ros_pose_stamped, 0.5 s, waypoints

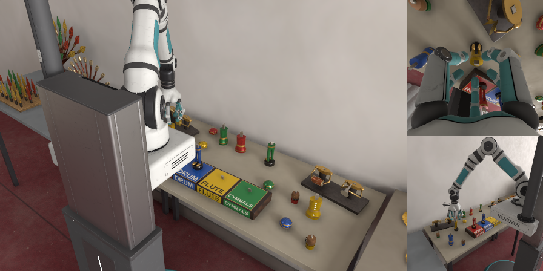R 483 292 131, 0 0 -100, -30 -96 0, 52, tips 0 -34 146, 32 -11 147, 20 27 147, -20 27 146, -32 -10 146. Base. Camera -527 -656 905, 67 51 -53, 60 -80 0
pose: {position: {x: 0.4832, y: 0.2921, z: 0.1306}, orientation: {x: -0.989, y: 0.149, z: 0.001, w: 0.001}}
gripper: {position: 0.0517}
thumb: {thumb_x: 0.0000, thumb_y: -0.0337, thumb_z: 0.1464}
index: {index_x: 0.0325, index_y: -0.0108, index_z: 0.1469}
middle: {middle_x: 0.0200, middle_y: 0.0275, middle_z: 0.1467}
ring: {ring_x: -0.0200, ring_y: 0.0273, ring_z: 0.1463}
little: {little_x: -0.0324, little_y: -0.0105, little_z: 0.1465}
base: {forward: 0.0000, left: 0.0000, turn_left: 0.000}

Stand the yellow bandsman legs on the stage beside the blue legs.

pose: {position: {x: 0.4834, y: 0.2905, z: 0.1217}, orientation: {x: -0.988, y: 0.154, z: 0.001, w: 0.001}}
gripper: {position: 0.0443}
thumb: {thumb_x: 0.0000, thumb_y: -0.0287, thumb_z: 0.1464}
index: {index_x: 0.0275, index_y: -0.0088, index_z: 0.1469}
middle: {middle_x: 0.0170, middle_y: 0.0235, middle_z: 0.1467}
ring: {ring_x: -0.0170, ring_y: 0.0243, ring_z: 0.1463}
little: {little_x: -0.0284, little_y: -0.0095, little_z: 0.1465}
base: {forward: -0.0002, left: 0.0002, turn_left: 0.000}
